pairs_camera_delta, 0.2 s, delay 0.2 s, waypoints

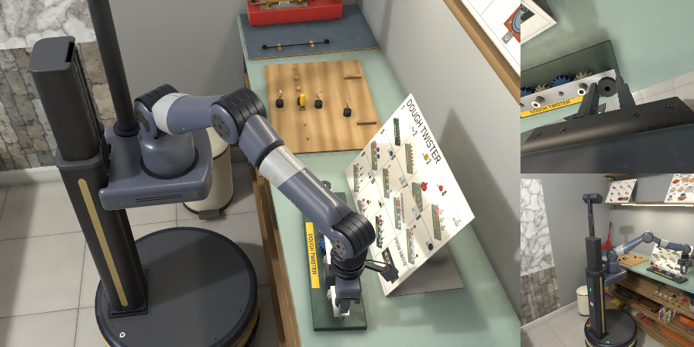R 178 274 1231, 2 70 71, 0 71 -70, 30. Base. Camera 1162, -2 -70 -71

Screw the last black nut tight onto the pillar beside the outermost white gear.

position x=+0 y=+6 z=+6 rotation rx=+0.0 ry=+0.3 rz=+0.0 grip=-6 | base forward=+0 left=+0 turn_left=+0.0
